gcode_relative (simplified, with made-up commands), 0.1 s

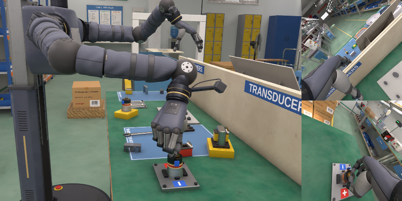R 518 -593 60, 0 0 -100, -37 -93 -1, 1, tips 19 34 107, 18 57 109, 7 43 66, -10 40 58, -21 40 53. L 616 89 284, 0 0 -100, -100 0 0, 96, tips 15 12 123, 21 -106 124, 4 -106 125, -13 -107 122, -28 -104 102. Base. Camera 463 -1218 358, -1 97 -24, 100 2 2

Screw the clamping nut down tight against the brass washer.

T1 G91 G1 X0.0 Y0.0 Z0.0 A0.1 B0.0 C1.2 S0.0
T1 M100 (middle) 0.0 0.5 -1.0
T1 M100 (ring) 0.1 0.7 -1.3
